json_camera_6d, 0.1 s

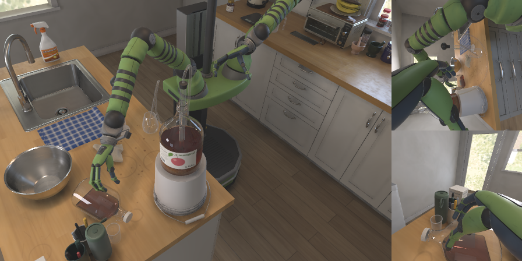R -327 206 1152, 19 94 27, -57 33 -75, 51, tips 15 8 146, 23 74 144, 7 74 143. L 173 -252 1411, -13 99 -11, 99 12 -6, 118, tips 15 35 137, 23 -120 138, 6 -120 138. Camera 1125, 5 -72 -69
{"right": {"position": [-0.327, 0.206, 1.152], "rotation": [0.802, 0.014, -0.597, -0.568, 0.328, -0.755], "gripper": 0.051, "thumb": [0.015, 0.008, 0.146], "index": [0.023, 0.074, 0.144], "middle": [0.007, 0.074, 0.143]}, "left": {"position": [0.173, -0.252, 1.411], "rotation": [0.047, 0.117, 0.992, 0.991, 0.120, -0.061], "gripper": 0.118, "thumb": [0.015, 0.035, 0.137], "index": [0.023, -0.120, 0.138], "middle": [0.006, -0.120, 0.138]}}

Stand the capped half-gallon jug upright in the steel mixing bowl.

{"right": {"position": [-0.301, 0.229, 1.153], "rotation": [0.868, -0.037, -0.495, -0.472, 0.245, -0.847], "gripper": 0.051, "thumb": [0.015, 0.007, 0.145], "index": [0.023, 0.074, 0.144], "middle": [0.007, 0.074, 0.143]}, "left": {"position": [0.173, -0.252, 1.411], "rotation": [0.047, 0.117, 0.992, 0.991, 0.121, -0.061], "gripper": 0.118, "thumb": [0.015, 0.037, 0.136], "index": [0.023, -0.120, 0.138], "middle": [0.006, -0.120, 0.138]}}
